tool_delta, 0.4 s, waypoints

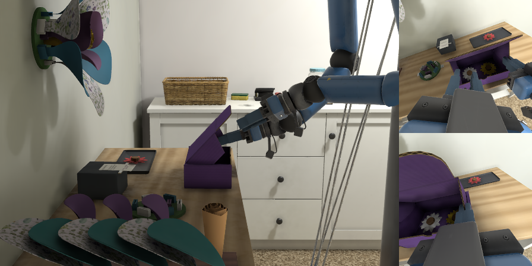R 72 377 1616, -95 30 5, 6 2 100, 2. L 126 297 1462, -87 47 13, 33 38 87, 27. Base. Camera 1253, 0 21 98, 100 0 0

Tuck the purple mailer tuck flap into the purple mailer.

R500500500500500500501 L540508486488492531527 B500500500
